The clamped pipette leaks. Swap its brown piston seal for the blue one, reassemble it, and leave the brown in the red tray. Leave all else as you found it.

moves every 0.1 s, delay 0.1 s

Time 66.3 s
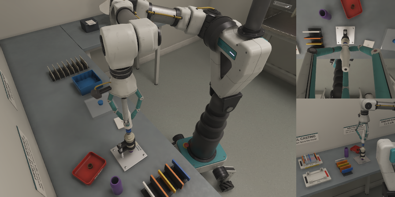C546 R486629346500600500488500599021t500482698i514508698m486508698e480566437

hold
hold
hold
R501501499
R502503500
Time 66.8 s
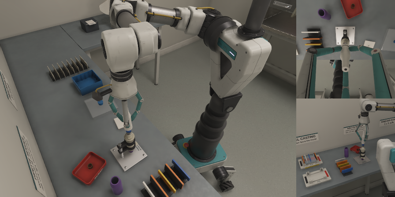C546 R486630347500600500488500599021t500482698i514508698m486508698e479568438

R502505500
R502506500
R501506499
R501506499
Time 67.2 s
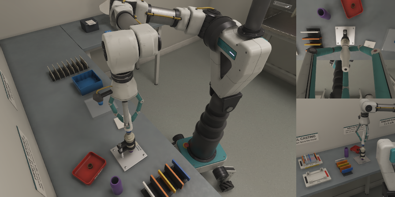C546 R486632347500600500488500599021t500482698i514508698m486508698e479569438

R501505499
R501505500
R501506500
R501506500
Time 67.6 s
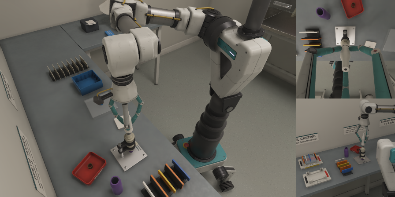C546 R486634347500600500488500599021t500482698i514508698m486508698e479570438

R501506499
R502506499
R502506499
R502508499t500510497i483490493m517490493
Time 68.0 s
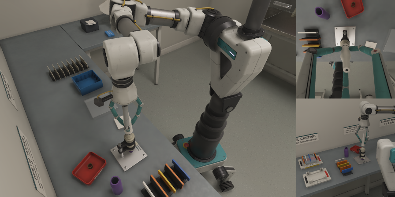C546 R486636347500600500488500599021t500482697i514509698m486509698e478572438

R501499499
hold
hold
hold
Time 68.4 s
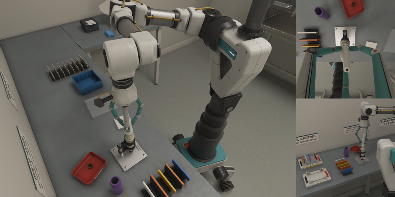C546 R486637347500600500488500599021t500482698i514508698m486508697e478572438

hold
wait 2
R502501499
R502503499
R502505499
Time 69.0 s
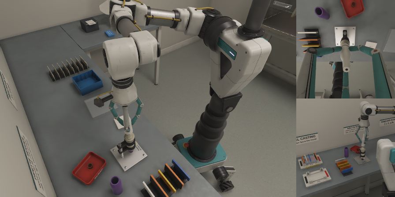C546 R486637347500600500488500599021t500482698i514508698m486508697e478572438

R501505499
R501506499
R501506499
R502506499
